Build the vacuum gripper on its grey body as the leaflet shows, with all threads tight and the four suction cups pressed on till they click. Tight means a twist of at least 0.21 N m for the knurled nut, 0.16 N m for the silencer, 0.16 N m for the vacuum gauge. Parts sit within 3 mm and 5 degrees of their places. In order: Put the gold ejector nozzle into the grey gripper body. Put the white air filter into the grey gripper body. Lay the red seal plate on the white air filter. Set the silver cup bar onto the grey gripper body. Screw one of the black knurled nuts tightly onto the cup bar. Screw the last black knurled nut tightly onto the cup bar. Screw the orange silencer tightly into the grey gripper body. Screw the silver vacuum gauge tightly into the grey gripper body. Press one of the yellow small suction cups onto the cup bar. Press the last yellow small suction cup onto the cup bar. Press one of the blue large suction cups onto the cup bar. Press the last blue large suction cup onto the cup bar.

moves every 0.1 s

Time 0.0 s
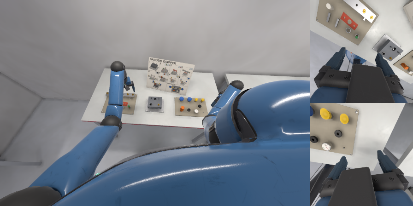C560 R629692357500600500595500533094e576641297 L445663366500600500595500533094e444628290 E481559

hold
R500497500 L500497500
R500491500e500492500 L500491500e500492500
R500487500e500486500 L500487499e500486499
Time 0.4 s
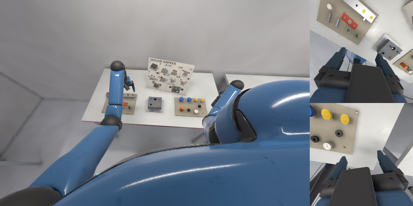C560 R629691357500600500595500533094e577642297 L445662366500600500595500533094e444629290 E481559

R500488499e500486500 L500488499e500487499
hold
hold
hold
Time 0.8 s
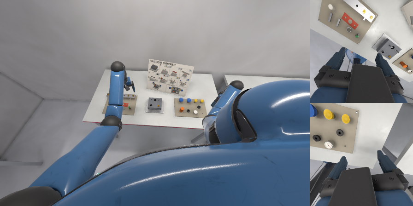C560 R629692357500600500595500533094e577641297 L445663366500600500595500533094e444628290 E481559

hold
B501500499
B504500490
B510499475
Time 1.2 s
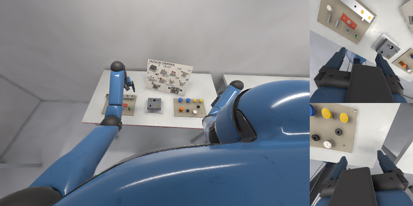C560 R629691357500600500595500533094e576641298 L446663366500600500595500533094e444628289 E481559

B516499460
B521498447
B525498438
B527497433
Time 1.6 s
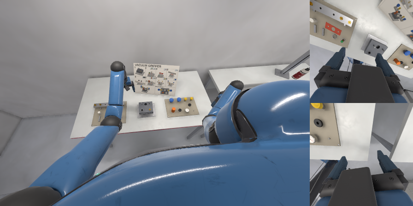C560 R629692357500600500595500533094e575641297 L445663366500600500595500533094e443628287 E481559

B526498434
B524498437
B521498446
B516498459
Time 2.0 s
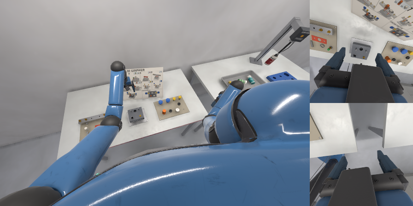C560 R629692356500600500595500533094e576641297 L445663366500600500595500533094e443628288 E481559

R500499499 B510499474
hold
hold
hold
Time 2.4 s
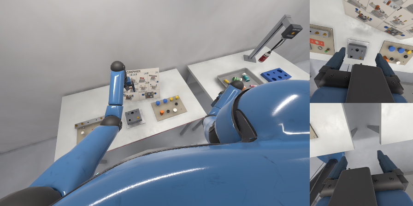C560 R629692357500600500595500533094e576641296 L445663366500600500595500533094e444628289 E481559

hold
hold
hold
hold
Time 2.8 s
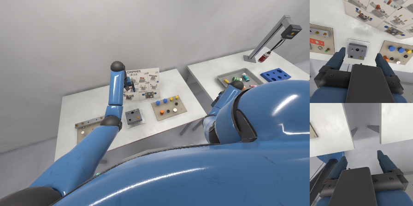C560 R629692357500600500595500533094e576641297 L445663366500600500595500533094e444628290 E481559

hold
hold
hold
E510500
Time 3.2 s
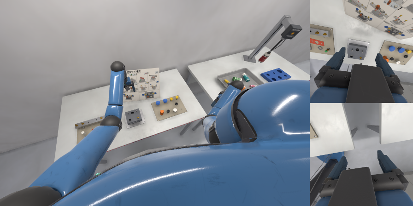C560 R629692357500600500595500532094e577641297 L446663366500600500595500532094e444628290 E481559

E535500
E565500
E585500
E585500
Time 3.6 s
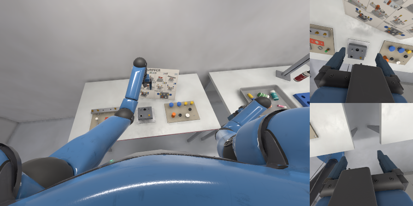C560 R658692317500600500600500506094e591641273 L484663375500600500600500506094e462628302 E496559

E562500
hold
hold
hold
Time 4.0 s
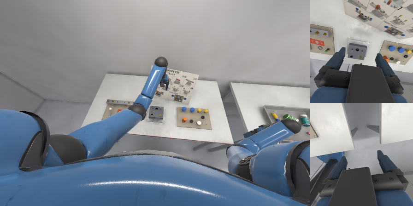C560 R670692290500600500599500490094e597641258 L507663375500600500599500490094e474628307 E506559

hold
hold
hold
L498509499500500500460
L496521498500500500460
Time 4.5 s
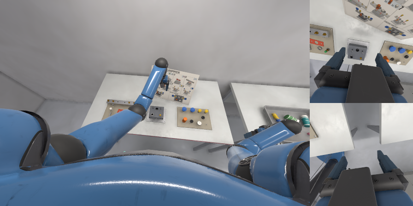C560 R670692289500600500599500490094e597641257 L507666375500600500599500489094e474629307 E506559

L493535496500501500460
L491545496500501500460
L491550495500501500460
L490550495501501500474
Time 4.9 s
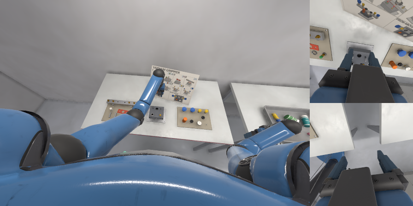C560 R670692289500600500599500490094e597641257 L504683373500600499599500488048e470634302 E506559

L486546493501501500500
L480538489500502500500
L470517484500503500500
L460498480501504499500
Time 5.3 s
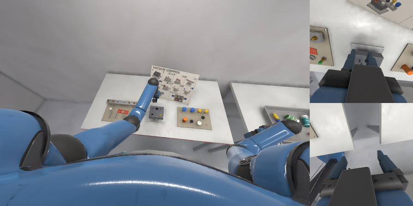C560 R670692289500600500599500490094e597641257 L493698368500600500599500484037e464640295 E506559

L456497477501504499500
L456505476500504500500
L457515478499504501500
L459522479499504501500
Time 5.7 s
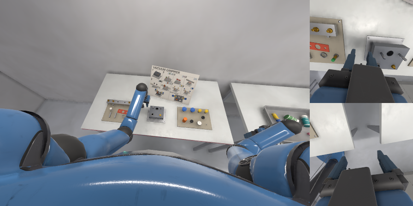C560 R670692289500600500599500490094e597641257 L474702358500600500598500478037e455648283 E506559

L459522479500504500500
L458517479500504500500
L456509477500504501500
L456502477500504501500
